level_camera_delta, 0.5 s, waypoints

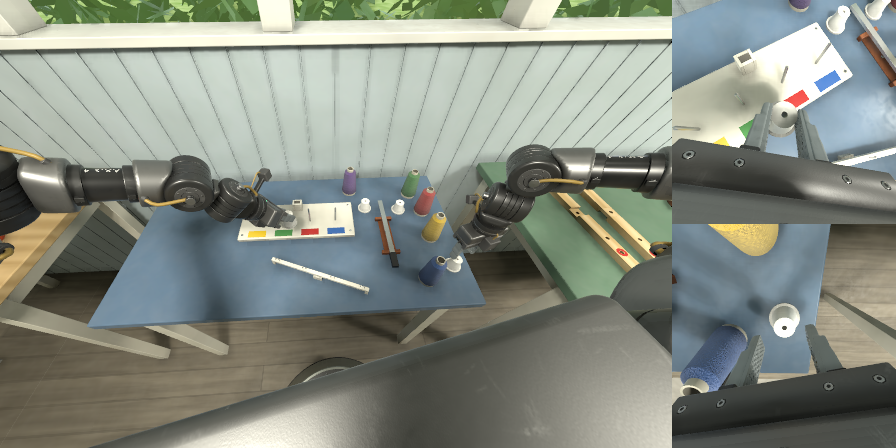R 367 558 336, 0 100 1, 95 0 30, 50. L -147 508 432, 40 78 47, 76 0 -64, 28. Base. Head -14 52. Camera 639, 0 79 62, 100 0 0

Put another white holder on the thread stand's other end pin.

R500500500 L381494558502475498488 B500500500
